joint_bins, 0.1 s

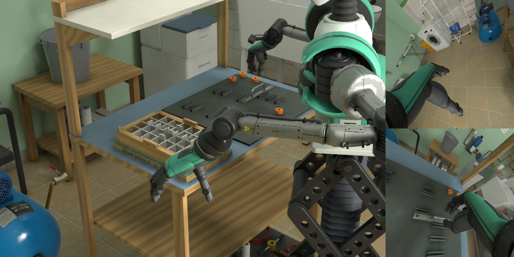R joints -32 44 43 100 37 -63 30, 310 -645 923, 0 1 -100, 68 -74 0, 20, tips 15 30 124, 24 65 126, 6 64 125, -10 40 66, -22 39 59. L joints 88 119 -90 129 82 -50 13, 336 449 1069, 0 0 -100, -100 0 0, 96, tips 15 12 123, 21 -106 124, 4 -106 125, -13 -107 122, -28 -104 102. Torso joints 352. Base. Camera 46 1548 1833, 21 -86 -47, -98 -22 -3

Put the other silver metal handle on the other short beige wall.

131 129 124 118 129 135 124 53 128 128 128 128 128 128 128 128 128 128 128 128 128 128 128 128 128 128 128 128 128 128 255 128 128 128 128 128 128 128 128 128 128 128 128 128 128 128 128 128 128 128
